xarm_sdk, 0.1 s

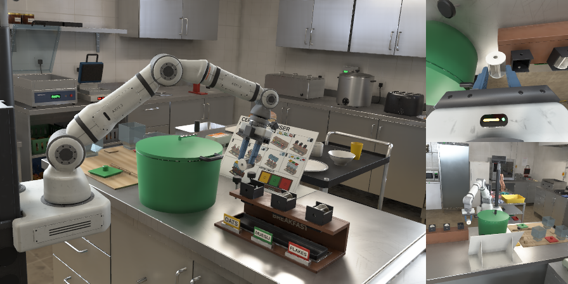R 616 -232 214, -32 1 -95, 12 -99 -5, 38. Base. Camera -387 -1312 641, 60 76 -25, 79 -61 5
arm.set_servo_cartesian([615.7, -232.4, 214.0, -176.8, 18.6, 8.1])
arm.set_gripper_position(296)
base.move(0.0, 0.0, 0.0)

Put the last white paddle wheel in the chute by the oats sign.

arm.set_servo_cartesian([593.1, -279.8, 216.6, -179.3, 19.9, 7.8])
arm.set_gripper_position(222)
base.move(0.1, 0.0, 0.0)
